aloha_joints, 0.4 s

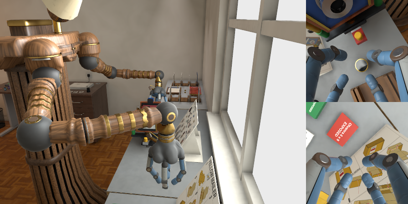R joints 69 81 -90 100 81 -92 32, 657 -459 240, 0 0 -100, 100 -1 0, 36, tips 0 -28 179, 28 0 179, 0 28 179, -28 0 179. L joints 96 67 -95 102 99 -86 22, 500 486 159, 0 -54 -84, -96 -23 15, 62, tips 0 41 179, 41 0 179, 0 -41 179, -41 0 179. Torso joints 389. Base. Camera 724 -1199 835, -14 93 -34, 99 14 -2
[1.667, 1.173, -1.650, 1.783, 1.733, -1.507, 0.392, 0.32, 0.000, 0.041, 0.179, 0.041, 0.000, 0.179, 0.000, -0.041, 0.179, -0.041, 0.000, 0.179, 1.201, 1.418, -1.566, 1.749, 1.415, -1.599, 0.551, 0.19, 0.000, -0.028, 0.179, 0.028, 0.000, 0.179, 0.000, 0.028, 0.179, -0.028, 0.000, 0.179, 0.389, 0.000, 0.000, 0.000]

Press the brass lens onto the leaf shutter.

[1.618, 1.234, -1.715, 1.926, 1.485, -1.460, 0.465, 0.32, 0.000, 0.041, 0.179, 0.041, 0.000, 0.179, 0.000, -0.041, 0.179, -0.041, 0.000, 0.179, 1.201, 1.417, -1.566, 1.749, 1.415, -1.598, 0.551, 0.19, 0.000, -0.028, 0.179, 0.029, 0.000, 0.179, 0.000, 0.028, 0.179, -0.028, 0.000, 0.179, 0.388, 0.000, 0.000, 0.000]
